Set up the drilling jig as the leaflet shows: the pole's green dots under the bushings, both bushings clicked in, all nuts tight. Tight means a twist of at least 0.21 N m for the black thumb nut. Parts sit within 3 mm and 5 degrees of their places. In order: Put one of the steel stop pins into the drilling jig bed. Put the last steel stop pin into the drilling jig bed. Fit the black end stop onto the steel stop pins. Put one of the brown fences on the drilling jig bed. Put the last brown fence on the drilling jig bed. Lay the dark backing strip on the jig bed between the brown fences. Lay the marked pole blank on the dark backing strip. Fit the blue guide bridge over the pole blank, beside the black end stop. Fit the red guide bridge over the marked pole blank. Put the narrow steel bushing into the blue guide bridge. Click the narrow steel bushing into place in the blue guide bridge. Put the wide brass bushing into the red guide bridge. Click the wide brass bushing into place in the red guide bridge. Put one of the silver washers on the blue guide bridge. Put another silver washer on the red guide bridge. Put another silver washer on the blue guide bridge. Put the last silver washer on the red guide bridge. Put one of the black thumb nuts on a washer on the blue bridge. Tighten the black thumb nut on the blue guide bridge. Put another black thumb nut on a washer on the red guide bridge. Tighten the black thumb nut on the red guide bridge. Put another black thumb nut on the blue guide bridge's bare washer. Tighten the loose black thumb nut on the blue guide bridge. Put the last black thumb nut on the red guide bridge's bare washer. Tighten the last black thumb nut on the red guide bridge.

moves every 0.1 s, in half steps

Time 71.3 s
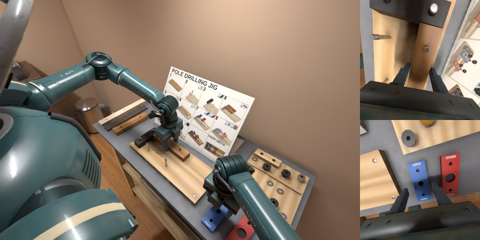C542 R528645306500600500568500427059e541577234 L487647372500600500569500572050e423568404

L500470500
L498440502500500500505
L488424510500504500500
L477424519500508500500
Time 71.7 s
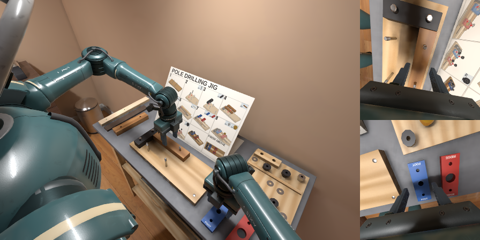C542 R528645306500600500568500427059e541577234 L486636373500600500570500571050e420562406

L472448522500520500500
L472476522500532500500
L470492526500536502500
L466500527500536502500
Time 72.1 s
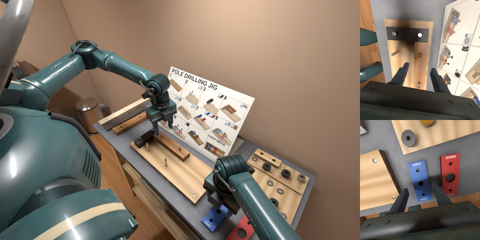C542 R528645306500600500568500427059e541577234 L480629378500600500584500555055e412559409

L461506531500538500500
L459510532500538500500
L458510534500536500500
L458510534498536502500e454500509
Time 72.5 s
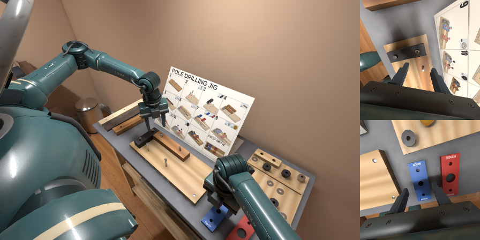C542 R528645306500600500568500427059e541577234 L471631386501600500596499529055e401560412

L457512532500538502500
L457510532500538500500
L456512534500536500500
L458512534500536500500
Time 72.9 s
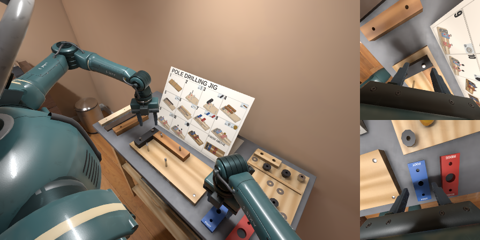C542 R528645306500600500568500427059e541577234 L461633393501600500600499501055e390561414

L459510532500538502500
L458510534500538502500
L458510534500536500500
L458510534500536500500
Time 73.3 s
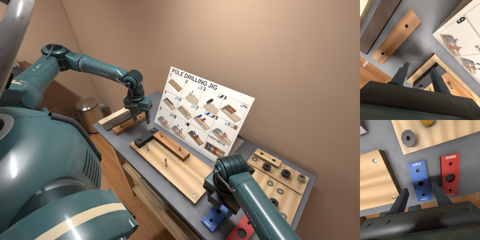C542 R528645306500600500568500427059e541577234 L452635401500600500596500472055e379563414

L458512534500536500500
L458512534500538500500
L457510532500538500500
L459510532500536500500
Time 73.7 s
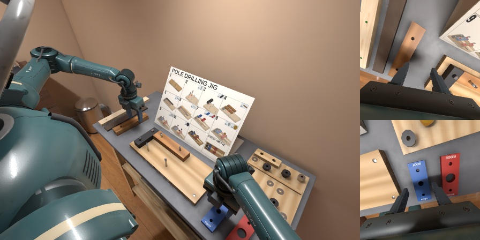C542 R528645306500600500568500427059e541577234 L443638409501600500584500446055e369565412

L461512533500536502500e467498491
Re502492500 L463516531500536502500
L472524522500524500500
L482532513500512500500
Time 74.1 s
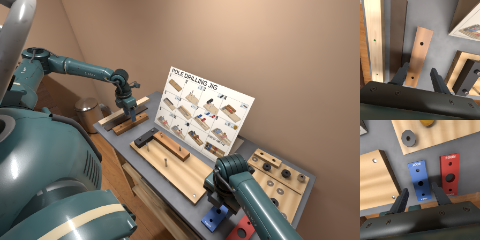C542 R528645306500600500568500427059e541576234 L435641415500600500569500427055e362565411

L493522505
L500506502
hold
hold
hold
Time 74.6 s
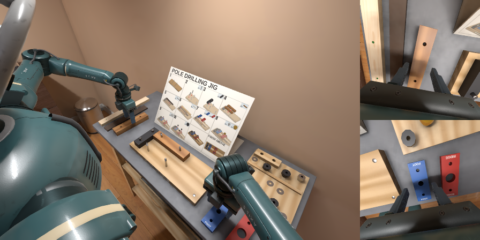C542 R528645306500600500568500427059e541576234 L434644416500600500567500426055e362566411

L500516502
L499534506500502500500
L499540504
L500536502
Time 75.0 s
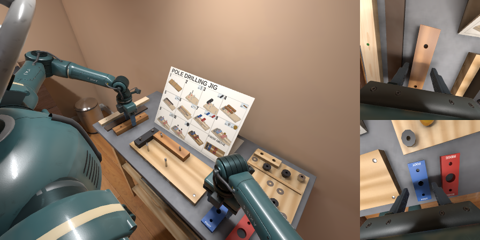C542 R528645306500600500568500427059e541576234 L434649417500600500566500425055e364568411

L500520500
L500506500
hold
hold
L500500500500500498460
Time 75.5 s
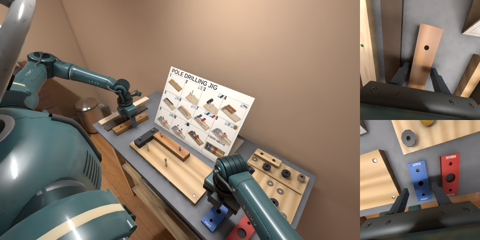C542 R528645306500600500568500427059e541576234 L434653417500600500566500425055e364569411

L500500500500500498460
L500500500500500500460
L500500500500500502460
L500500500500500500490
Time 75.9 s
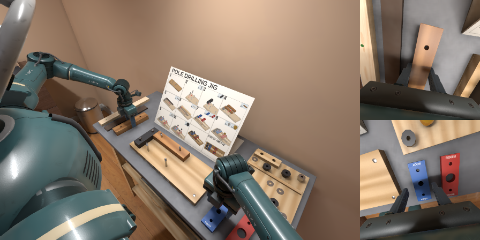C542 R528645306500600500568500427059e541576234 L434653417501600500566500425041e364569411

L500500500500500500490
L500500500500500500490
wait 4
L500472498
L503442496
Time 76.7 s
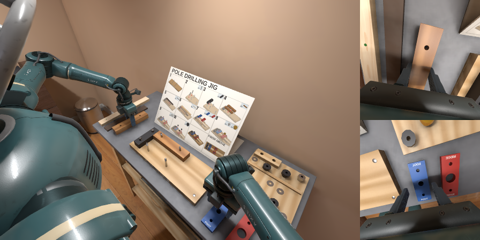C542 R528645306500600500568500427059e541576234 L434649417501600501567500425040e363568411

L510424485500496500500
L518422474498492502500
L521440471498480502500
L521466469500468500500
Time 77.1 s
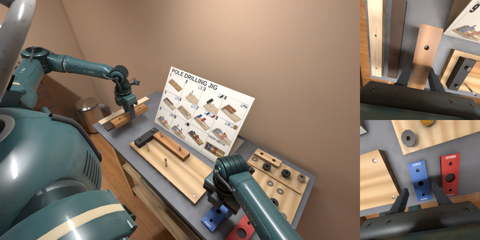C542 R528645306500600500568500427059e541576234 L438635411500600500575500434040e363564411

L523480467502464500500
L526486461500464500500
L531488458500464500500
L531492456500462500500
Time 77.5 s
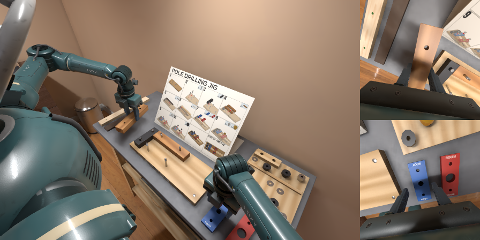C542 R528645306500600500568500427059e541576234 L444632402500600501590500457040e369562412

L531494454500462500500e542486506
L529494454500464500500
L531494454500464500500
L531494454500462500500
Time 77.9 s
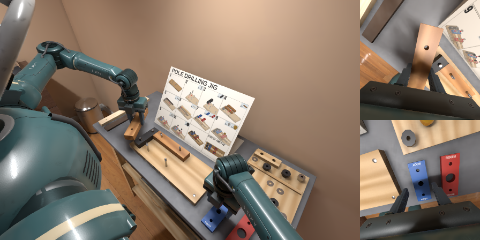C542 R528645306500600500568500427059e541576234 L451631392500600500599500485040e379560413

L531492454500462500500
L531492454500464498500
L531494454500464498500
L531494456500464500500
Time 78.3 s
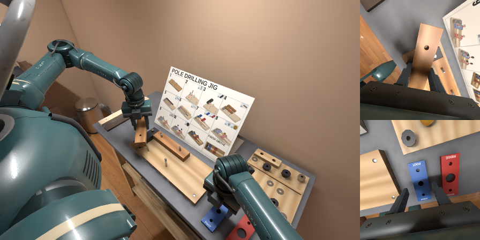C542 R528645306500600500568500427059e541576234 L457629381500600500599500513040e389559413

L531494454500462500500
L531494454500462500500
L531494454500464500500e550488491
L531494454500464500500e552486488
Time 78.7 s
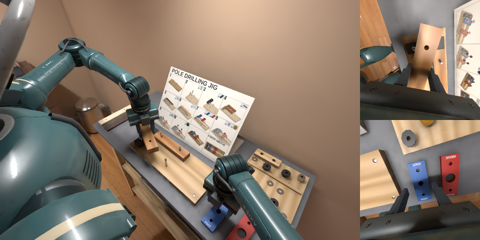C542 R528645306500600500568500427059e541576234 L464628371500600500591500541040e401557412

L531492454500462500500
L531492456500462498500
L529496456500464498500
L527500457500466500500
